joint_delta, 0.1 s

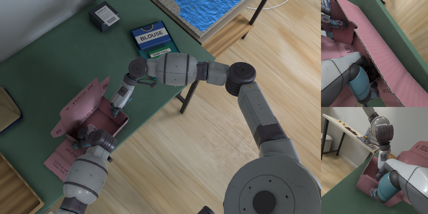R joints 95 39 -81 79 121 -60 -73, 753 -80 54, -1 21 -98, -11 97 21, 4, tips 22 44 150, 23 83 154, 9 55 79. L joints 91 38 -86 101 27 -71 -11, 791 155 16, 47 66 -59, -47 75 46, 1, tips 23 -36 136, 29 -59 131, 9 -56 79. Torso joints 450. Base. Camera 312 320 1509, 20 -35 -91, -71 -70 11

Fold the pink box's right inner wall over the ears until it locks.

R493489493480494499493496t502520493i505470490m500500500 L500489491487495490497499t503484492i500501500m500500500 T498 B500500500
